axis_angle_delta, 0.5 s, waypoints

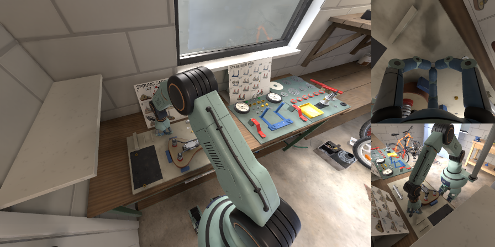R 532 139 29, 0 0 -100, 31 -95 0, 10, tips 0 -13 132, 11 6 133, -11 6 133. Base. Head -22 51. Camera 43 182 709, 59 -23 -77, -37 -93 0

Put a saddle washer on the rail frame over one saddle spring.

position: -6.1 -0.9 8.8; rotation: -0.44 0.90 0.03 0.5; gripper: 0.0; thumb: 0.0 0.2 -0.1; index: -0.4 -0.2 -0.2; middle: 0.4 -0.2 -0.2
head: 0.1 0.0
